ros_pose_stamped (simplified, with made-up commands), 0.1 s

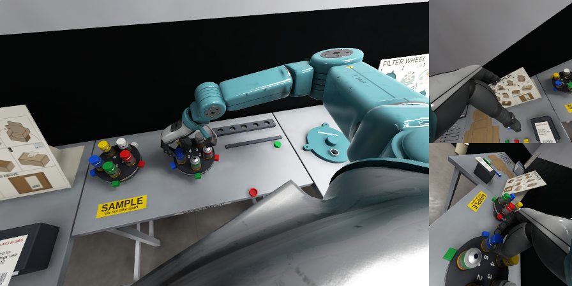R 421 -94 131, 1 1 -100, 49 87 1, 19, tips 14 30 124, 24 63 125, 6 64 125. L 444 351 529, 0 0 -100, -100 0 0, 96, tips 15 12 123, 21 -106 124, 4 -106 125. Base. Head -31 54. Camera 103 -38 590, 51 -31 -81, -52 -85 0
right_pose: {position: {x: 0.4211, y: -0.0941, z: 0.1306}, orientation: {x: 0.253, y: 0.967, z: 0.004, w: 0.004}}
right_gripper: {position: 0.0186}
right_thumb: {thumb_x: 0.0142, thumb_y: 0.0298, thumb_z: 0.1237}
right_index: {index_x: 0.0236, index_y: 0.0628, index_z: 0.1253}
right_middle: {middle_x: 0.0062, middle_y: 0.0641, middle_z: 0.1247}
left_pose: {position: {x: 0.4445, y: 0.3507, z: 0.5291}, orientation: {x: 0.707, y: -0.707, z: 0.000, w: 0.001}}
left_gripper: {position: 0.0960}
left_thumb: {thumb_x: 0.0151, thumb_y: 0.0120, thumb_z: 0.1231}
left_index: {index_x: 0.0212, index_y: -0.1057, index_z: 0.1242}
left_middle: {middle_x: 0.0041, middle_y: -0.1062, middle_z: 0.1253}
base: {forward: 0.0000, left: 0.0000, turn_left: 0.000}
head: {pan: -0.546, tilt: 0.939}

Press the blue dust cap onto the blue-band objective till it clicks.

right_pose: {position: {x: 0.4210, y: -0.0941, z: 0.1201}, orientation: {x: 0.253, y: 0.967, z: 0.002, w: 0.002}}
right_gripper: {position: 0.0041}
right_thumb: {thumb_x: 0.0187, thumb_y: 0.0626, thumb_z: 0.1094}
right_index: {index_x: 0.0211, index_y: 0.0446, index_z: 0.1183}
right_middle: {middle_x: 0.0056, middle_y: 0.0488, middle_z: 0.1178}
left_pose: {position: {x: 0.4458, y: 0.3509, z: 0.5285}, orientation: {x: 0.707, y: -0.707, z: 0.000, w: 0.001}}
base: {forward: -0.0001, left: -0.0001, turn_left: 0.000}
head: {pan: -0.543, tilt: 0.938}
